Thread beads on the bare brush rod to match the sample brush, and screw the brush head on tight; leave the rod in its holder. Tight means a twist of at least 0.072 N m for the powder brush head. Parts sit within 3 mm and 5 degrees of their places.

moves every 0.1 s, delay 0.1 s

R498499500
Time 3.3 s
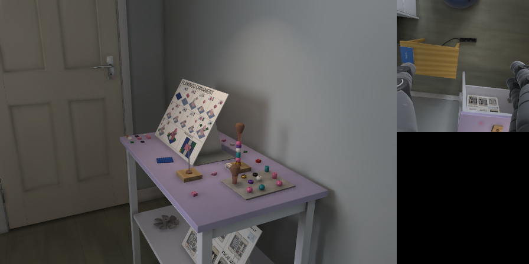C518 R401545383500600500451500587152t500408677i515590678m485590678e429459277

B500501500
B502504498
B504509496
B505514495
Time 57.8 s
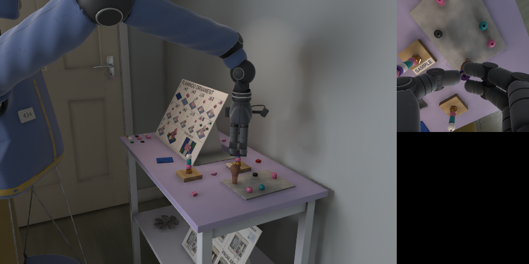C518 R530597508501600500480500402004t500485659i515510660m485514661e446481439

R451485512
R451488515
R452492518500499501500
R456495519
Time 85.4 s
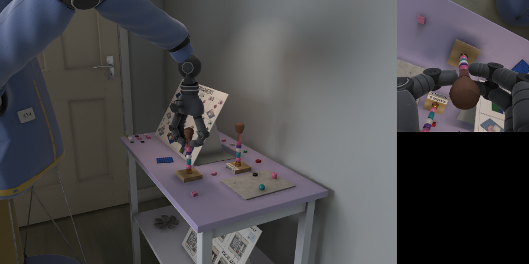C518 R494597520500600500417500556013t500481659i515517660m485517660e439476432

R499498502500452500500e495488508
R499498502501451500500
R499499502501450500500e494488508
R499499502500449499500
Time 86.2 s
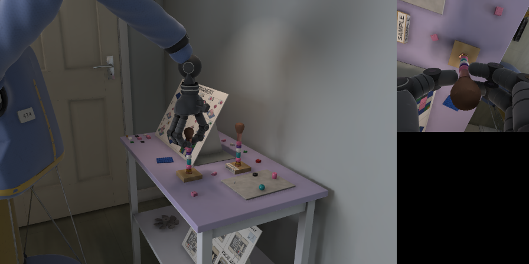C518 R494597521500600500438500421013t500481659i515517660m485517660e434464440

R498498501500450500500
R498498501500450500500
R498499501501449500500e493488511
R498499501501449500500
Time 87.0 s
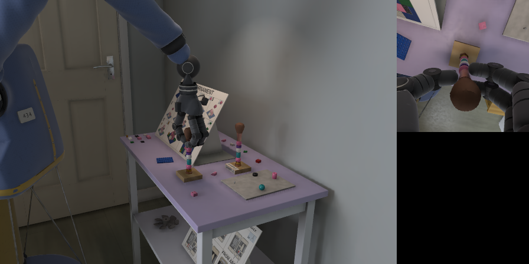C518 R493597521500600500575500434013t500481659i515517660m485517660e426452452

R499499500501459500500
R499498500500479500500
R499498501500494500500
hold
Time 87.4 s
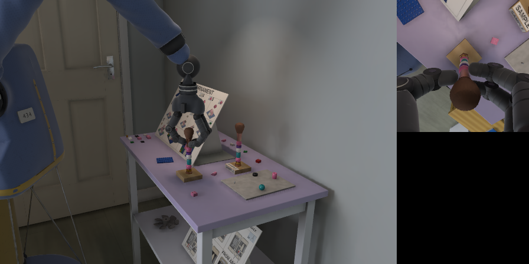C518 R493597521500600500594500467013t500481659i515517660m485517660e424449455

hold
Rt500506500i500494500m500495500
hold
Ri500494500m500495500
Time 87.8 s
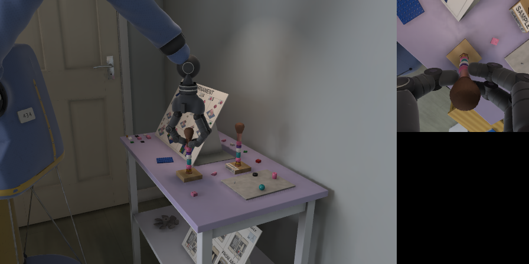C518 R493597521500600500594500467006t500485659i515514661m485514660e424449455

Rt500499499i500499499m500495499
R500499501500501500500m500494499
R500499501500503500500t500499499
R499499501500512500500t500502499i500498499m500500499
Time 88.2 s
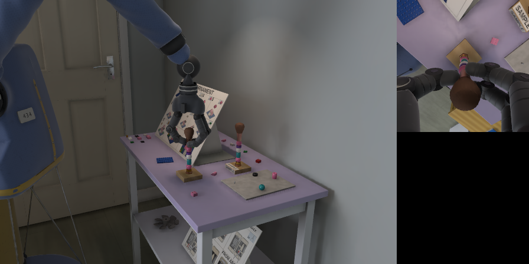C518 R494597521500600500594500465006t500483659i515513660m485510660e424449455

R499499502499528500500t500505498i500496499m500499499e510513487
R500499502499541500500t500508496i500494497m500496497
R500499501500547500500i500494497m500494497
R500498501500550500500t500507496i500494497
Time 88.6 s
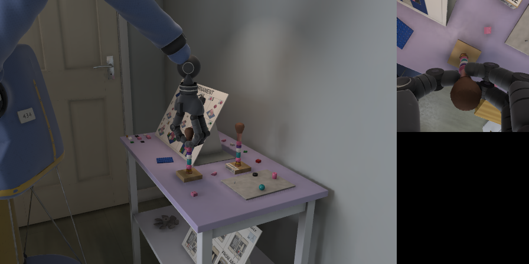C518 R494597521500600500562500422003t500486658i515511660m485510660e428455448

R500498502499551500500e511514489
R500498502499551500500
R500498502499550500500
R500499501500551500500e510516489
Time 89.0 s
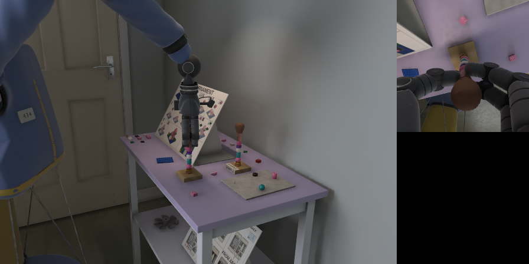C518 R494597521500600500491500400002t500486658i515511660m485510659e432461442

R500499501500551500500
R500499501499550500500
R500499500499551500500e509515491
R500499500500551500500
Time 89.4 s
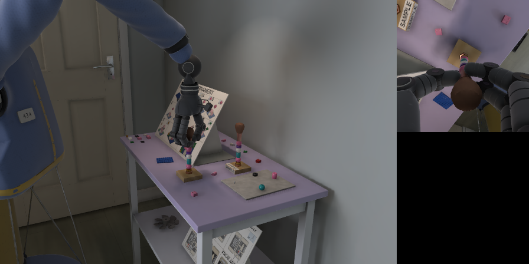C518 R495597521500600500425500434002t500486658i515511659m485510659e435467438

R499499500500550500500
R500499500499550500500e508514492
R500499500499550500500
R499498500499550500500
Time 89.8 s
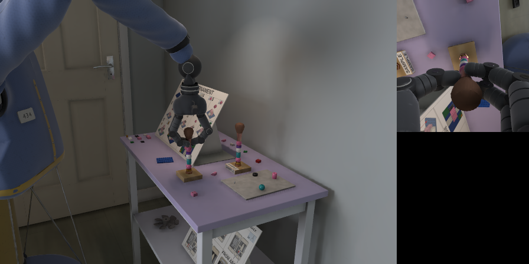C518 R495597521500600500400500503002t500486658i515511659m485510659e438473434

R498499500500549500500e507514492
R499499500500548500500
R498499500500549500500
R498499501500549500500e506514494
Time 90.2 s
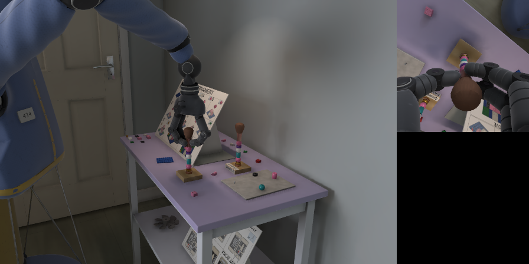C518 R494597520500600500428500569002t500486658i515511659m485510659e441479429

R498499500499549500500
R498498501499548501500
R499498501500548500500e506513495
R499499501500548500500
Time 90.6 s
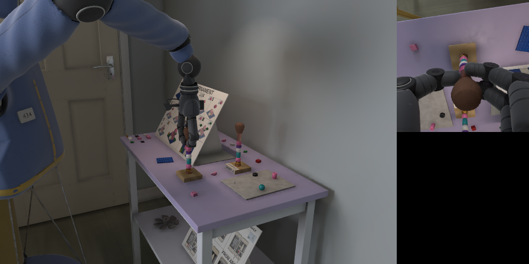C518 R494597520500600500492500600002t500486658i515511660m485509659e443484427

R498499501500548500500e505512496
R498499501499548500500
R498499502499549500500
R498499502500549500500e505512496
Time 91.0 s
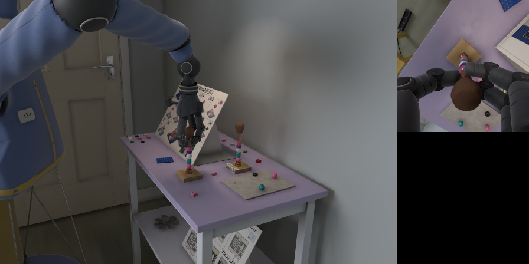C518 R494597520500600500560500580002t500486658i515511659m485509659e445489426

R499499501500549500500
R498498501500549500500
R498499502500544500500e504510498
R499498502500526500500
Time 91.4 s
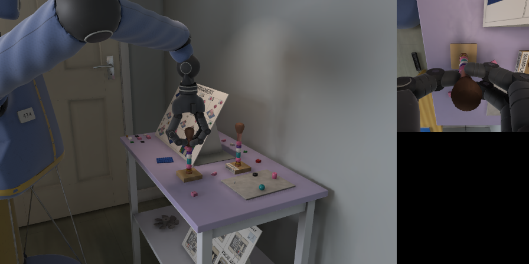C518 R493597521500600500597500522002t500486658i515511659m485509659e446493424

hold
R499499501500501500500t500506497i500495498m500496498
Rt500504498m500497499
hold
Ri500496499
R499499501499499500500t500502499i500499499m500500499e499496502
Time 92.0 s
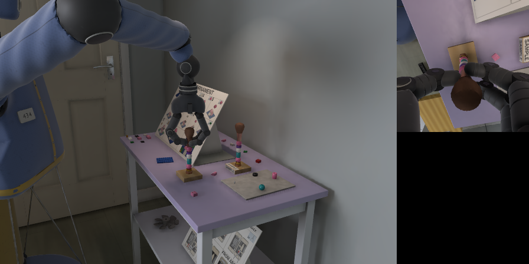C518 R493597521500600500599500515002t500486658i515511660m485510660e447493424

R499499501499498500500t500498500i500503500m500504500e498493503
R499498501500498500500t500496500i500505500m500507500e498495502
R499498501500494500500i500505500m500507500
R499498500500478500500i500504500m500505500
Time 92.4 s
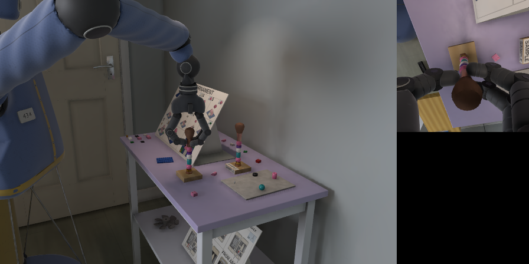C518 R493597521500600500598500518009t500483658i515515660m485514660e446491425

R500499500500463500500i500502500e497494501
R500499500500455500500m500500501
R500498501500452500500m500499500e497491504
R500498501500451500500
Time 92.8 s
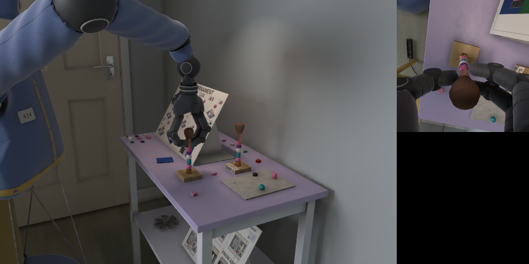C518 R494597520500600500568500574014t500481658i515518660m485517660e444487427

R500499501500452500500e496490503
R500499500500452500500
R500498501500451500500e495489504
R500499501501451500500
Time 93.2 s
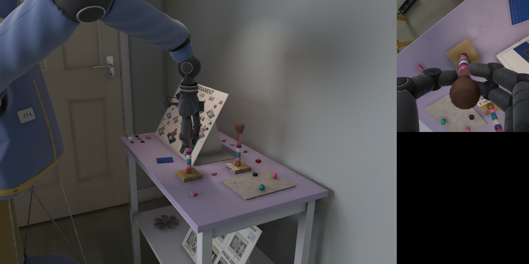C518 R494597520500600500511500599013t500481658i515518660m485517660e443483428

R500499501501452500500e495490504
R500499501500452500500
R500498502500452499500
R500498502500452499500e495489507
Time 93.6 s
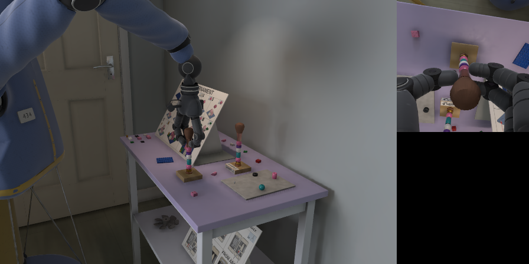C518 R494597520500600500435500576013t500481658i515518660m485517660e440477431

R500499502500451500500
R499499502500451500500e495488509
R499498502501451500500
R499498501500451500500e494488508
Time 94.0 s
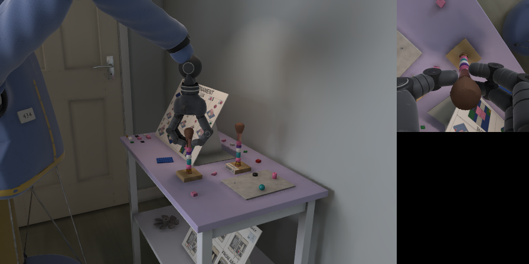C518 R494597521500600500401500514013t500481658i515518660m485517660e437471435

R499499501500450500500
R499499503500449500500e494487510
R499499502501449500500
R499498502501449499500e493486510
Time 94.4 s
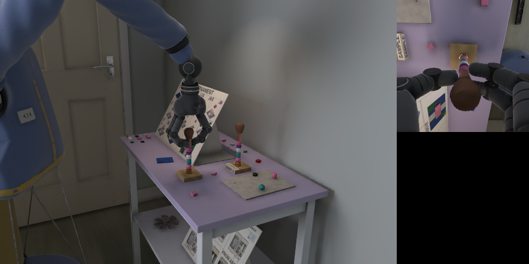C518 R495597521500600500418500442013t500481658i515518660m485517660e434465440

R498499501500449499500
R498498501500450500500
R498499502500450500500e493489512
R498499501501449500500
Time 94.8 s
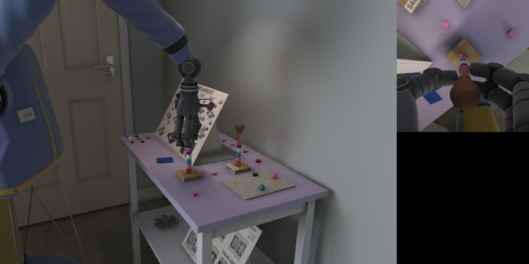C518 R494597521500600500480500402013t500481658i515518660m485517660e431459445

R498498501501449500500e491487513
R498498500501450500500
R498499501500449500500
R498499500500449500500i500499500e493488516
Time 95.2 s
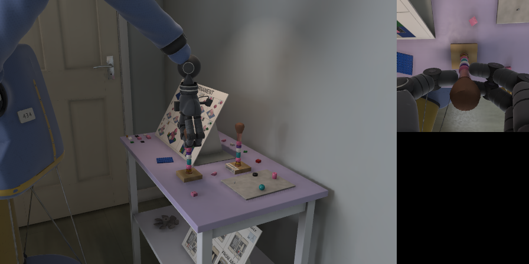C518 R494597521500600500554500416013t500481658i515518660m485517660e427453451

R499499500500450500500
R499499500501452500500
R499499500501469500500
R499498500500488500500
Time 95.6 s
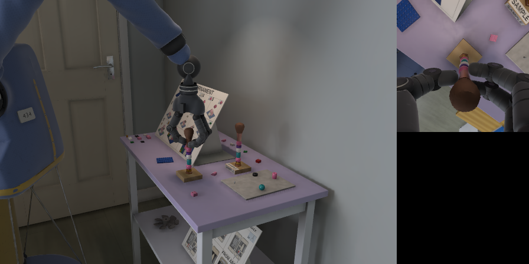C518 R493597521500600500593500464013t500481658i515517660m485517660e424448457

hold
hold
Rt500503500i500497500m500497500
R499499501t500505500i500495500m500495500
Ri500495500
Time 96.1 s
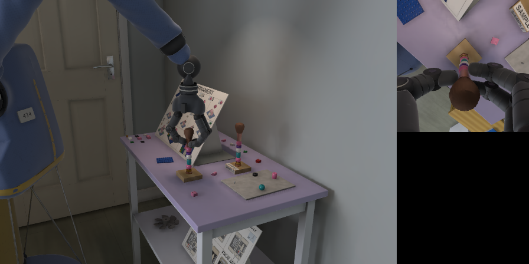C518 R493597521500600500594500466010t500483658i515515660m485516660e423448457

Rt500501500i500495500m500495500
Rt500498500i500495500m500501500
R499499501500501499500i500494500m500501500
R499499501500505499500t500502499i500499499m500498499e506508491
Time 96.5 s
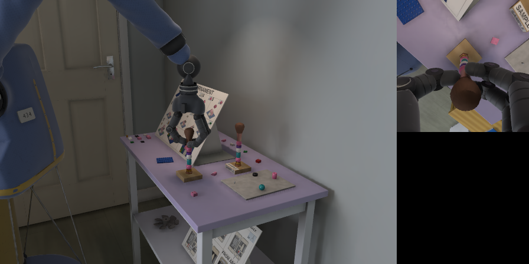C518 R493597521500600500594500466006t500483659i515511661m485513660e423448457

R499499502500520500500t500505498i500498498m500496498e518525472
R500499501500535500500i500499498e524534464
R501499500500545500500i500498498e525538464
R500498502499549500500t500504498i500497498m500496499
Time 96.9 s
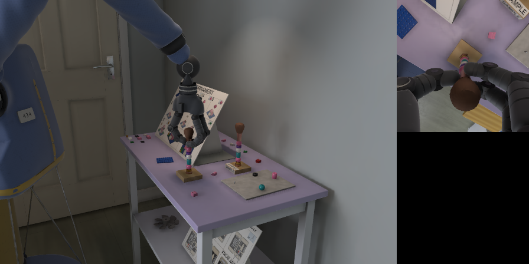C518 R494597521500600500576500435004t500485658i515510660m485512660e431460443

R499499502499551500500t500505497i500496497m500495498
R499498503499550500500
R500499501500551500500t500506497i500495497m500494497
R501499500500551500500
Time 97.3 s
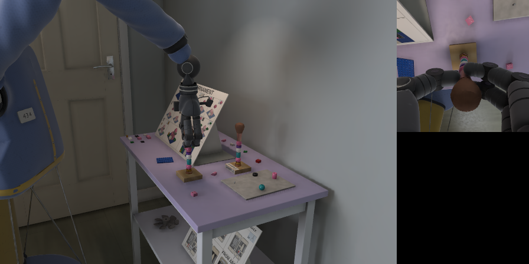C518 R494597521500600500519500402003t500485658i515510659m485512660e434466438

R501499500499551500500t500507497i500495498e509515493
R500499501499550501500
R500499502500550500500e508514493
R500499501500550500500
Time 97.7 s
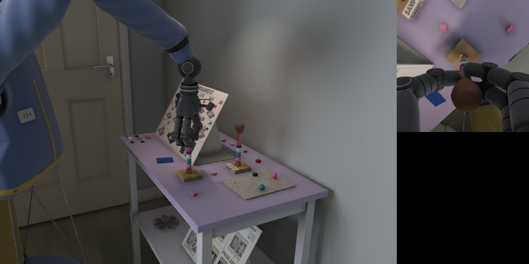C518 R494597521500600500439500421002t500486658i515510659m485511660e439474433

R499499499499549500500
R500499500499547500500e504508497
R500499501500545500500e502504499
R499498501500546500500
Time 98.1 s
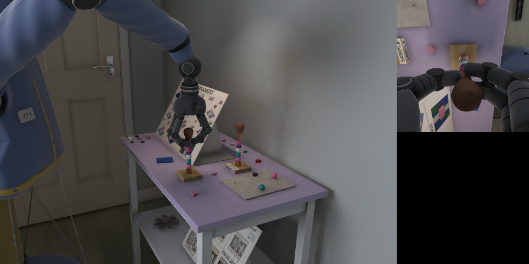C518 R495597521500600500402500481002t500486658i515510659m485511660e440477432

R499498500500547500500
R499499499499548500500e505512494
R498499500499548500500
R498498501499548500500
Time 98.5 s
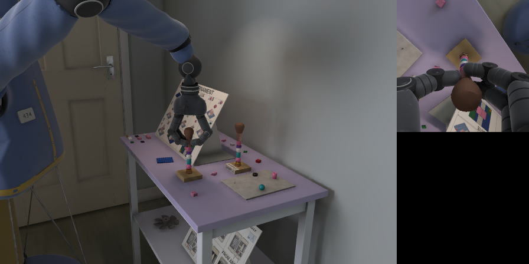C518 R495597520500600500413500549002t500486658i515510659m485511660e442482429

R499498501500548500500e505513494
R499499500500548500500
R498499500500549500500
R498499501499549500500e505511495
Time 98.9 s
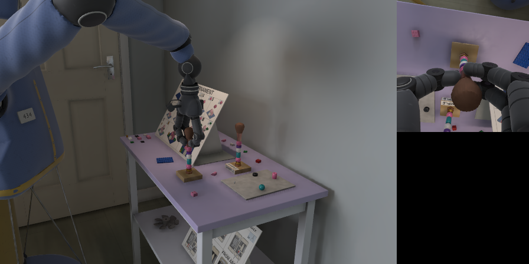C518 R494597520500600500467500594002t500486658i515509659m485511660e444488426

R498499501499548500500i500496498m500493496
R498499501499548500500
R498499501500549500500e504512496
R498499501500548500500
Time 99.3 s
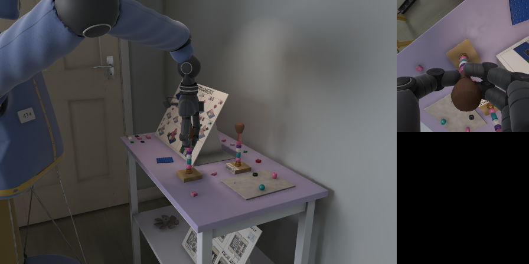C518 R494597520500600500538500593002t500486658i515509659m485511660e446492425

R498498502500546500500e499497501
R499498502500545500500e497491503
R499498502499546500500
R499499501500545500500e504509498
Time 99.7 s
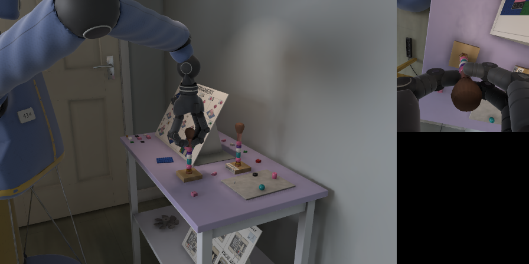C518 R493597521500600500588500547002t500486658i515509659m485511660e446491425

R499499501500529500500
hold
hold
hold
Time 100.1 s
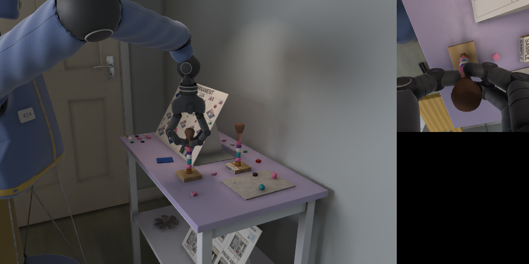C518 R493597521500600500599500515002t500486658i515509659m485511660e446492425

R499498501500499500500t500503498i500498499m500496498e499498501
R499498501500498500500t500500499i500499500m500499500e497493502
R499498501500498500500t500498500i500502500m500501500e497494501
R499499501500495500500t500497500i500503500m500503500
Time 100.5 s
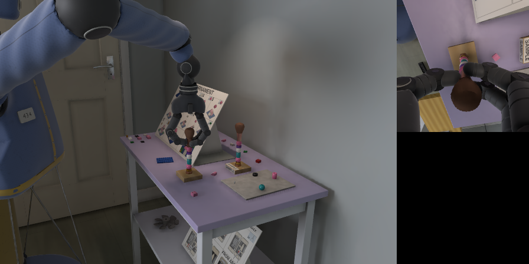C518 R493597521500600500599500517004t500485658i515510660m485512660e445490426

R500499500500480500500t500497500i500505500m500504500
R500499500500464500500e498494502
R499499501500455500500t500499500m500503500
R499499501500453499500i500503500e496491503
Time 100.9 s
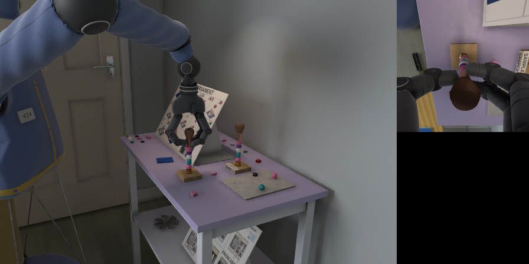C518 R494597520500600500586500551011t500482658i515514660m485515660e444487427

R500499500500452500500i500502500
R500498500500451500500e495490504
R500498501500451500500i500501500
R500499501500452500500e496490504
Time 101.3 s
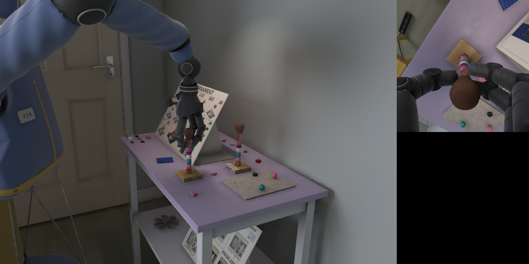C518 R494597520500600500530500595013t500481658i515516660m485517660e442482429

R501499501500452500500
R500498501501451500500e495489505
R500499501501451500500
R500498501500452499500e495488507
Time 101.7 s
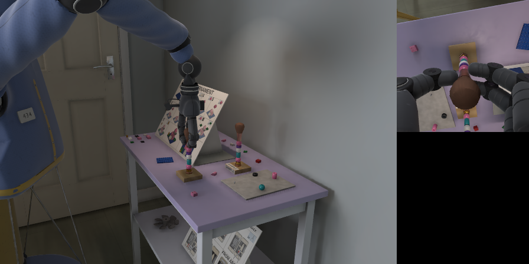C518 R494597520500600500459500591013t500481658i515517660m485517660e440477431

R500499502500452499500
R499499502500452500500e495489508
R500499502500452500500
R500498502500451500500e494488509
